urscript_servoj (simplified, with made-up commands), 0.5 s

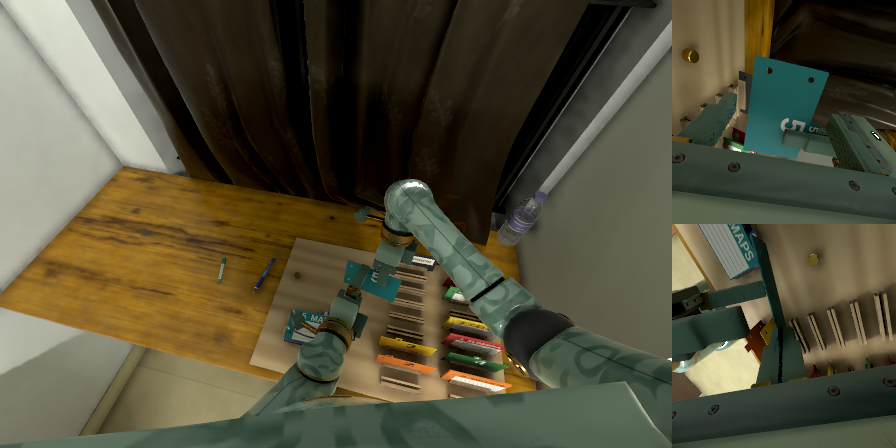R joints 26 12 -31 81 88 -135 20, 388 -136 932, -27 15 -95, 83 -47 -30, 1. L joints -3 0 -47 79 -74 -20 -4, 379 -84 921, 83 -48 -30, 26 -14 95, 96. Torso joints 511. Base. Camera 96 -6 1540, 60 -5 -80, -9 -100 0
right: servoj([0.4608, 0.2096, -0.5387, 1.4066, 1.5333, -2.3481, 0.3540])
right: rq_move(253)
left: servoj([-0.0508, -0.0060, -0.8224, 1.3780, -1.2958, -0.3558, -0.0675])
left: rq_move(31)
set_torso([0.511])
set_base([0.000, 0.000, 0.0000])

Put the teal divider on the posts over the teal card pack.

right: servoj([0.4609, 0.2095, -0.5381, 1.4050, 1.5320, -2.3465, 0.3514])
right: rq_move(255)
left: servoj([0.0219, -0.0370, -0.8447, 1.2767, -1.3494, -0.3673, 0.0354])
set_base([0.000, 0.000, -0.0001])
